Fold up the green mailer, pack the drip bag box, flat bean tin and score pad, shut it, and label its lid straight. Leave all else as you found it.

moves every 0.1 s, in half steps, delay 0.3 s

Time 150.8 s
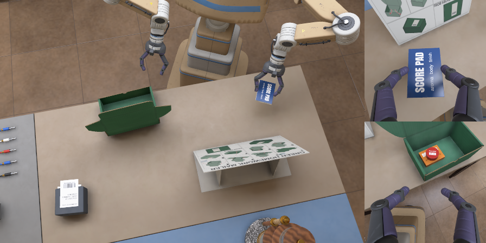C571 R466852433485582445404500527068t500457646i500542646e436761472 L594850406484581444404499526068t500541646i500457646e649764430

B503486500
B506475500
B509464500
B510455500
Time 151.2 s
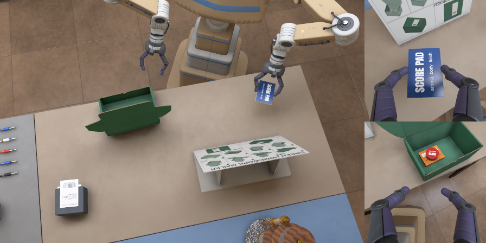C571 R465852433484582445404500527068t500457646i500542646e435761472 L594851406484582444404499526068t500541646i500457646e648764429

B512448500
L501496506 B514441500
B514438500
B515435500
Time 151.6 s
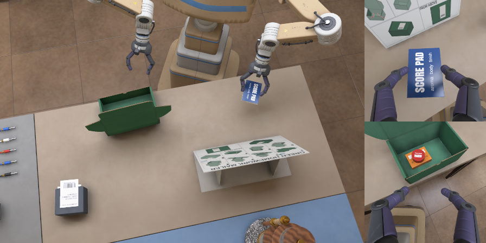C571 R448852434484582445404500527068t500457646i500542646e419761473 L576851406485582444404500526068t500541646i500457646e632764430

B515435500
B515437500
B513443500
B512449500
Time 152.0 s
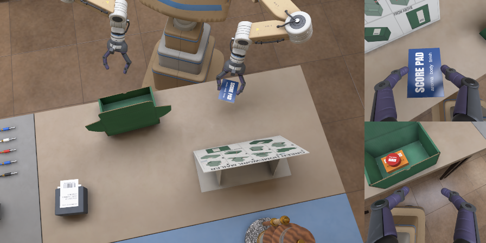C571 R420852435485582445404500527068t500457646i500542646e393761474 L548850408485582444404500526068t500541646i500457646e606764431

B510456500
B508466500
B505476500
B503488500
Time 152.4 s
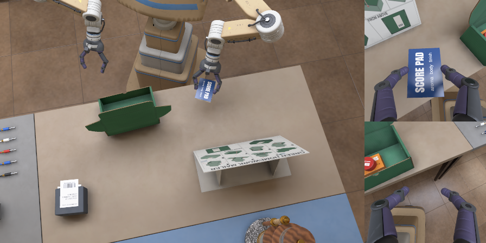C571 R395852436485582445404500527068t500457646i500542646e367761474 L524850409485582444403500526068t500541646i500457646e580764432

B502493503
B504489511
B508480521
B513470531
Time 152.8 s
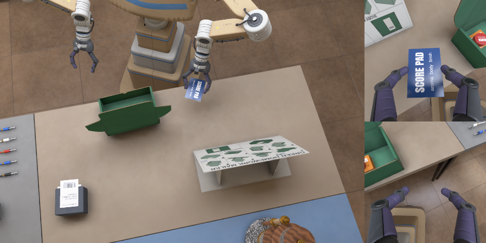C571 R386852437485582445404500527068t500457646i500542646e356761475 L515850409485582444403500526068t500541646i500457646e569764433

B517460541
B520452549
B523447555
B525443559
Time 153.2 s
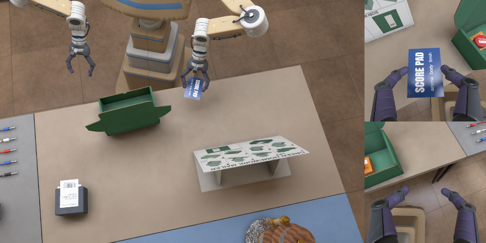C571 R382852429489582444402500519068t500457646i500542646e350761467 L512851411489582443402500519068t500541646i500457646e564764437

B527439563
B527438563
B527439562
B524444557
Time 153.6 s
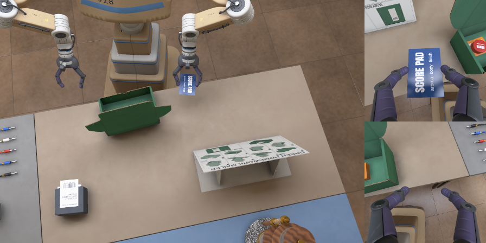C571 R373852412498582443400500503068t500457646i500542646e336761445 L505850416498582442400500502068t500541646i500457646e553764450

B521450550
B519456545
B515465536
B510475525
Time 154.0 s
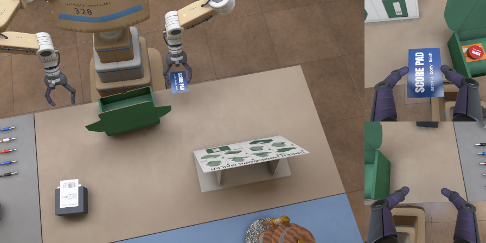C571 R366853392509582444401500485068t500457646i500542646e324761417 L495850419509582443401500485068t500541646i500457646e537764462

B506484515
hold
hold
hold
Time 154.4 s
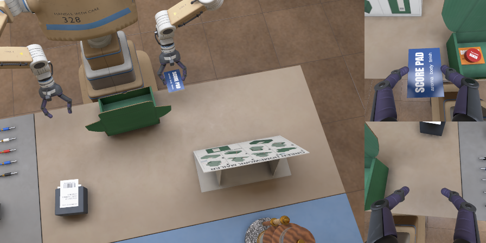C571 R365853380514582445403500476068t500457646i500542646e320761400 L490850420514582444403500475068t500541646i500457646e526764467

hold
hold
hold
hold
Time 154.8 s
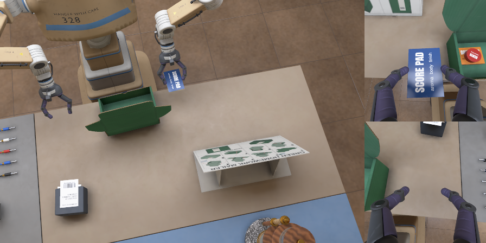C571 R365852380514582445403500475068t500457646i500542646e319761398 L490850420514582444403500475068t500541646i500457646e525764467

L462500478
L427504454
L408506442
L408506445
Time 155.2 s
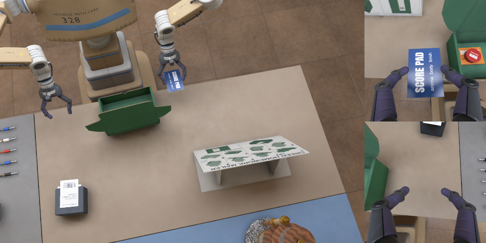C571 R365852380514582445403500475068t500457646i500542646e319761398 L489851420514582444403500475068t500541646i500457646e525764467

L410506448
L412506449e408506445
L414506448e415508457
L417510449e423516466
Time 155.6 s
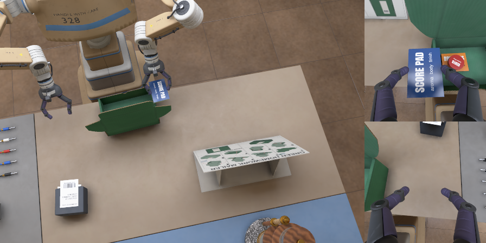C571 R365852380514582445403500475068t500457646i500542646e319761398 L471853407515582444403500475068t500541646i500457646e505762446

L428528456
L444548468
L472562484
L492568498
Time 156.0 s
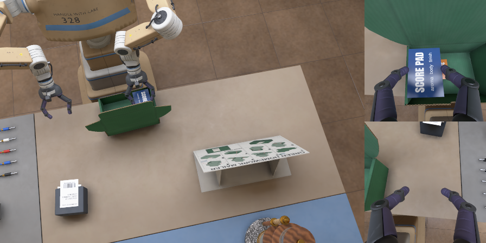C571 R365853380514582445403500475068t500457646i500542646e319761398 L452856395515582445403500474068t500541646i500457646e485764436

L504554502
L504534502
L504516502
L502504503
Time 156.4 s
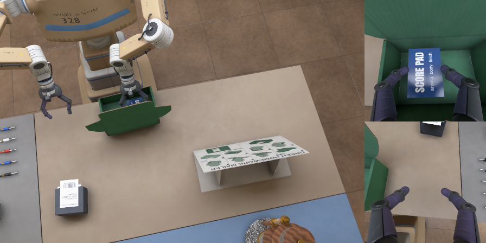C571 R365852380514582445403500475068t500457646i500542646e319761398 L447869392515582445403500474068t500541646i500457646e477775432

L502498503
hold
hold
hold
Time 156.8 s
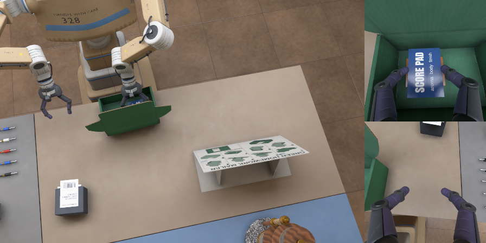C571 R365852380514582445403500475068t500457646i500542646e319761398 L447873392515582444403500475068t500541646i500457646e477779432

Lt500491499i500513499
Lt500499500i500500501
Lt500502500i500498500
Lt500504500i500496500
Lt500509500i500493500
hold
Lt500505500i500497500
Lt500501500
hold
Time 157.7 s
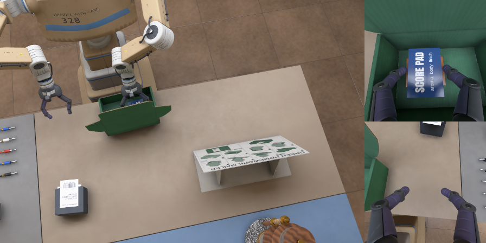C571 R365852380514582445403500475068t500457646i500542646e319761398 L447873392515582444403500475080t500548646i500451647e477779432

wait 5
L502472503
L504444502
L505426504
L509418508
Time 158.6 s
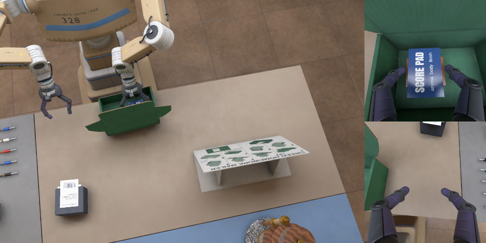C571 R365852380514582445403500475068t500457646i500542646e319761398 L447871392515582444403500475085t500551646i500450647e477778432

L532432523
L556454537
L571474547e568468530
L577488548
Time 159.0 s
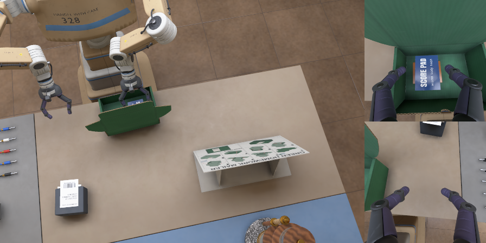C571 R365852380514582445403500475068t500457646i500542646e319761398 L449857393514582444403500475085t500551646i500450647e480769433

L578494550
L571498547
L543498530502500499500
hold
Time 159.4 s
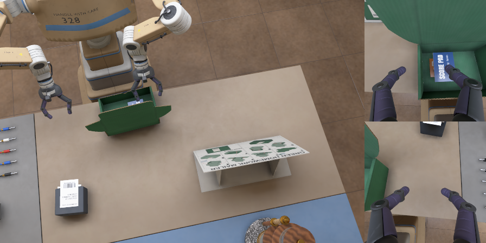C571 R365852380514582445403500475068t500457646i500542646e319761398 L464852402514582444403499475085t500551646i500450647e493762439

L499498503
L498498501
hold
B500501500
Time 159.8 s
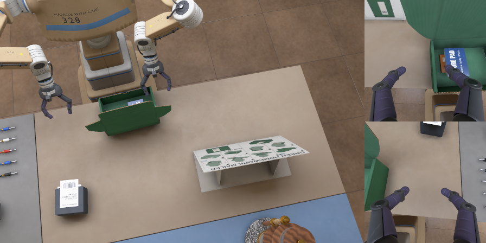C571 R365852380514582445403500475068t500457646i500542646e319761398 L472852407514582444403500475085t500551646i500450647e504762445

B502509501
B506523501
B509535502
B509537502
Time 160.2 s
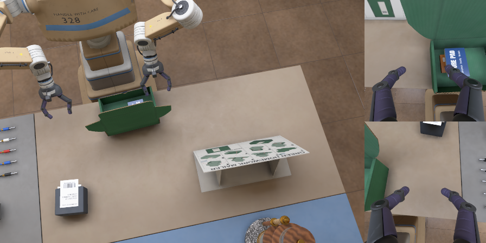C571 R366853380514582445403500475068t500457646i500542646e321761398 L473852407515582445403500475085t500551646i500450647e505762445

B507530502
B503516501
hold
hold
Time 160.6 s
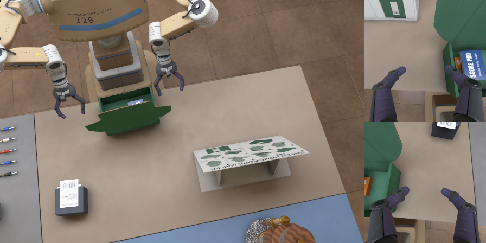C571 R383852380514582445403499475068t500457646i500542646e336761398 L490853408514582445403499474085t500551646i500450647e520762446

hold
hold
hold
hold
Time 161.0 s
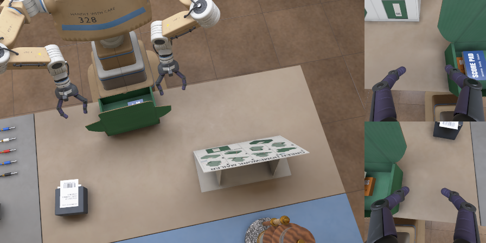C571 R382852380515582445403500475068t500457646i500542646e336761398 L489852408515582445403500475085t500551646i500450647e520761446

hold
R497484495514508492500t500505500i500495500 L506492499506492510500t500495500i500504500
R496470486528516484500t500512500i500488500 L516486495511484523500t500488500i500511500
R497462483533518481500t500512500i500488500 L519482493513482530500i500511500
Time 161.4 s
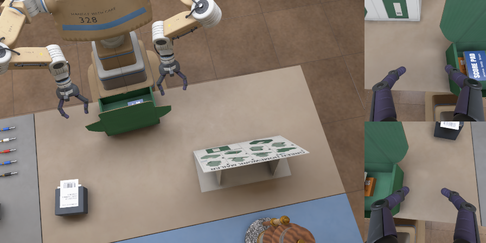C571 R383852380514582445403500475068t500457646i500542646e337761398 L490852408515582445403500474085t500551646i500450647e521762447

R497462483535518480500t500512500i500488500 L519482493513482530500t500492500i500512500
R496464481534518478500t500512500i500488500 L521482492513480530500t500496500i500512500
R496464481534520478500t500511500i500488500 L518484492513480530500t500490500i500512500
R497466483533518481500t500504499i500494499 L518484492512482528500t500489500i500512500
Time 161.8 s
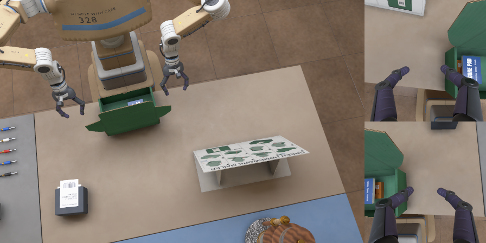C571 R382847378518590459402514487048t500468646i500532646e325759401 L493850407507588452408487463065t500540646i500459647e530761454

R497466483533518481500t500513495i500480493 L519484493512482528500t500488500i500513500
R497466483533518481500t500504499i500494499 L519484493513482527500t500488500i500507500
R498468485533518481500t500513496i500482494 L519484493514480529500t500491498i500512497
R501470486533518481500t500498502i500501502 L517486493512482528500t500496500i500504500
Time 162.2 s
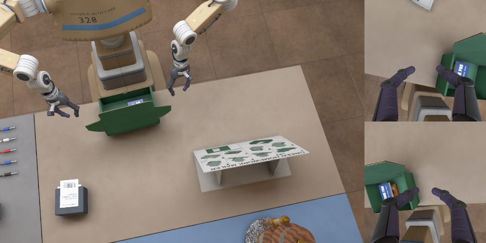C571 R382840374528594479405530506026t500479645i500521646e314758405 L497847405494592461418473449042t500530646i500472647e539762464

R504470486533520481500t500495502i500507503 L517488493512482528500t500492497i500514495
R506470487533520481500 L514488492512480528500t500483494i500524490
R509472488533518481500t500495502 L513486490513480530500t500496499i500506499
R512474488533518481500 L511488491514482529500t500505503i500491504
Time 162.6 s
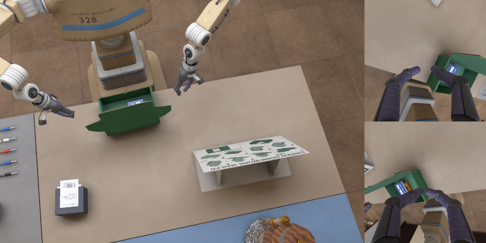C571 R382834370540592498412539527005t500487643i500509643e311759406 L500845403479592468433463435022t500520646i500482646e543764470

R514476487533518481500 L508490491513482527500t500510504i500485506
R517476490532518479500 L506490490512480528500
R518476492532520479500 L504490491512480528500
R521478492533520481500 L501492490512482528500
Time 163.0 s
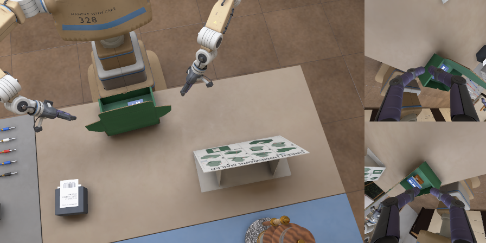C571 R385828368553584513423541550021t500480646i500518646e314761405 L503842401464589473452458423011t500516645i500488645e544766471

R524480493533518481500 L500492488512482528500
R526480494533518481500 L498494489513480527500
R530480496532518479500 L496494489514480529500
R530482496534520478500 L495494487513482530500
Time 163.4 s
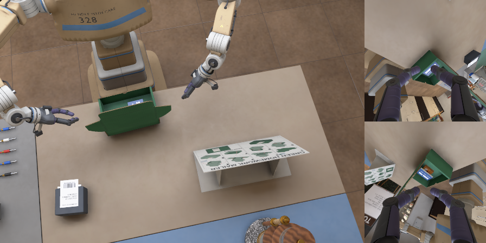C571 R390823365567570524438536569021t500480646i500518646e317764402 L503841398449583475473457414022t500520646i500482647e544769471

R530482496535520480500 L493496488512482528500
R533482497535520480500 L490496487512480528500
R533482497532518479500 L490496487512480528500
R531482498530518480500 L488496488512482528500
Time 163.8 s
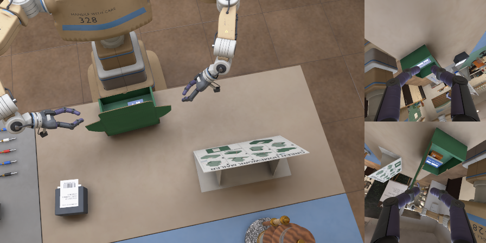C571 R396819364580553529453525585021t500480646i500518646e320771400 L503840395436573475494463407022t500520646i500482647e544773470

R533482501531518482500 L486496487512482528500
R537486504526514485500 L486498487512480528500
R543490507516510488500 L487498486513480530500
R543492510508506493500 L488498488513480530500
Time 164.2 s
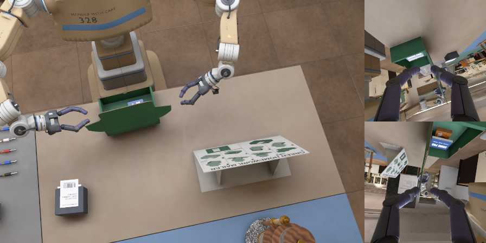C571 R404815362590534527468509594022t500480646i500518646e321780400 L500839392426561471515473405022t500520646i500481647e544779469

R538494513 L486498487512482528500
R537496516 L486496487512482528500
R533498513 L487496489511482526500
R521498509 L492498493507488517500
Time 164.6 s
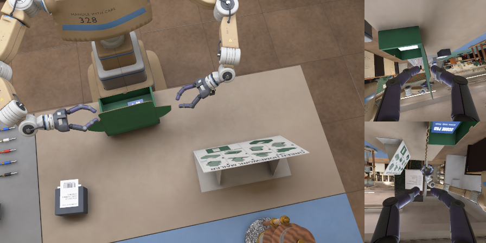C571 R413813363594525525474500597022t500480646i500518646e322788400 L497839388419547465533488406022t500520646i500481647e543786469

hold
L497496502
hold
Rt500505500i500495500
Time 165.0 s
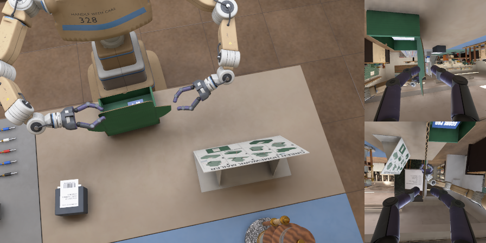C571 R419813365594525525474500597022t500480646i500518646e325790399 L496839385416538460543500410022t500520646i500481647e543793470

R500496507
R501496509502502499500t500505500
Rt500505500i500495500
Rt500505500i500495500
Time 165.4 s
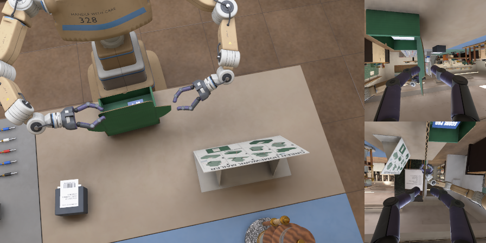C571 R419813365594525525474500597018t500482646i500517647e325790399 L495839386416538460543500410022t500520646i500481647e543793471

Rt500505500
Rt500506500i500495500
Rt500506500i500495500
Ri500495500
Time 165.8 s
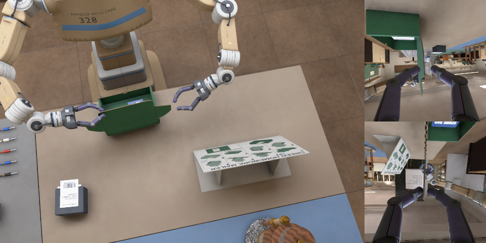C571 R420813365594524524475499597006t500488646i500511647e324791400 L495839386416538460543500410022t500520646i500481647e543793471

Rt500505498i500493497
R499498505496500500500t500513493i500481490
R496498514479500496500t500521487i500470480
R493498523463500492500t500522486i500468479
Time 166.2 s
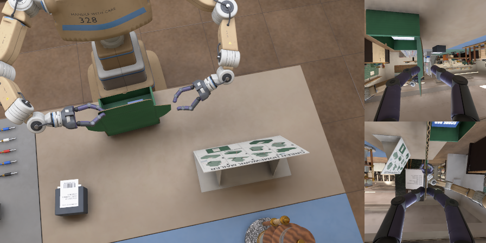C571 R419813365594524524475499597000t500492647i500509648e324791400 L495839386416538460543500410022t500520646i500481647e543793471

R490500527455500489500t500523487i500467479
R491504524453500490500
R493506523456500488500
R493510523455500487500
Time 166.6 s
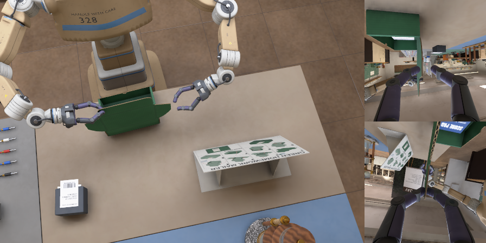C571 R419813368595525520475519595000t500494646i500507646e320794402 L495839386416538460543500410022t500520646i500481647e543793471

R491516521455500487500
R493520520455500487500
R494524517458498487500
R493528516461498488500
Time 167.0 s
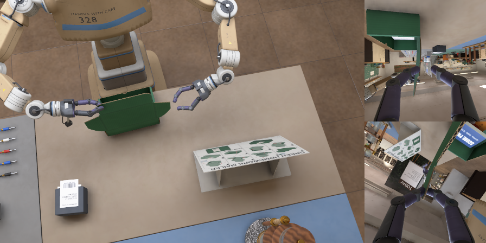C571 R418814373597521512479552583000t500493646i500507646e311798407 L495839386416538460543500410022t500520646i500481647e543793470

R495534515461498488500
R495536512461496488500
R496532509461494488500
R498530508460494486500
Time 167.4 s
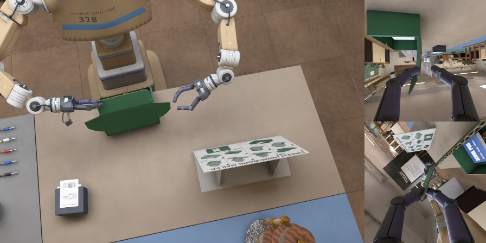C571 R417816376599514507485577562000t500492647i500505646e306802412 L495839386416538460543500410022t500520646i500481647e543793470

R496528509461494488500
R497528506461492488500
R499528503461492488500
R499528498462492490500
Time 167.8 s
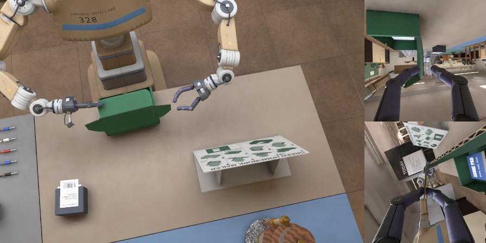C571 R416822378599506508491593536000t500492647i500505646e305806414 L495839386416538460543500410022t500520646i500481647e543793470

R499526498462490490500
R501524497463490492500
R501524495463490492500
R500524493463490492500
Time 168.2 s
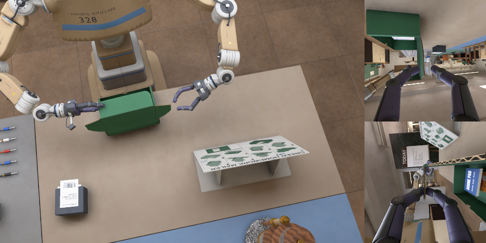C571 R416827378599500515500600503000t500492647i500505646e309809413 L495839386416538460543500410022t500520646i500481647e543793470

R501522490464490493500
R501520490467492496500
R500514496480494498500
R498504501497498502500
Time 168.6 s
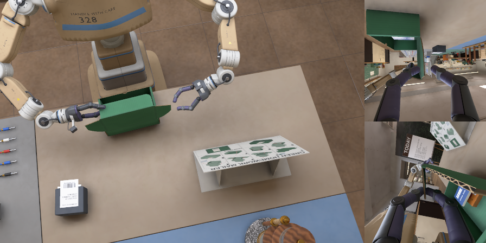C571 R417832377598498522507597475000t500492647i500505646e315808410 L495839386416538460543500410022t500520646i500481647e543793470

R497492506520504507500
R495480512540510509500
R495474515553512511500
R496470514557514515500
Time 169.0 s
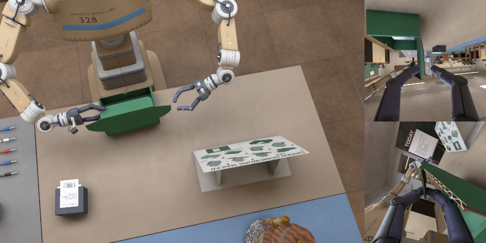C571 R417833376597499523509595469000t500492647i500506646e317808408 L495839386416538460543500410022t500520646i500481647e543793470

R498466508561514518500
R498464504561514518500
R498476501539508512500
hold
